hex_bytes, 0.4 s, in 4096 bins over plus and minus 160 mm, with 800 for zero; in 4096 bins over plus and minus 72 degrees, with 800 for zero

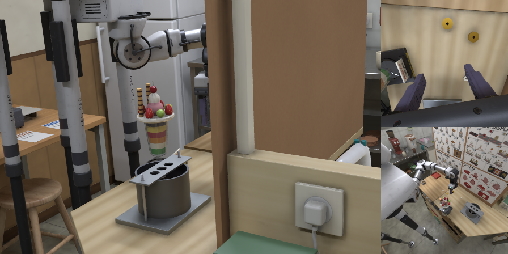R 50 410 1375, 0 100 1, 96 1 -28, 66. Base. Camera 551, -2 29 96, 100 6 0

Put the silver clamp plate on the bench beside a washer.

3D66EB6887FF7FD87A66C800800800
